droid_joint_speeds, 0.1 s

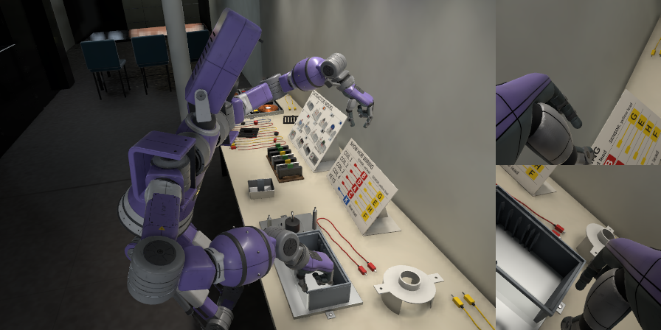R joints 111 75 -103 125 60 -40 27, 447 -211 128, 1 0 -100, 81 58 0, 24, tips 15 19 124, 15 74 125, 6 44 75, -10 40 66. L joints 120 70 -67 101 81 -80 23, 539 328 367, 0 0 -100, -99 14 0, 16, tips 15 -25 124, 15 -69 125, 7 -43 74, -10 -40 66. Torso joints 404. Base. Camera 494 -888 883, -26 83 -49, 96 26 -6

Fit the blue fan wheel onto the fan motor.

[0.29, 0.22, -0.25, -0.61, 1.07, 0.25, -1.28, 0.74, 0.000, 0.000, 0.000, 0.000, 0.000, 0.000, 0.000, 0.000, 0.000, 0.000, 0.000, 0.000, 0.00, 0.00, 0.00, 0.00, 0.00, 0.00, 0.00, 0.84, 0.000, 0.000, 0.000, 0.000, 0.000, 0.000, 0.000, 0.000, 0.000, 0.000, 0.000, 0.000, 0.000, 0.000, 0.000, 0.00]
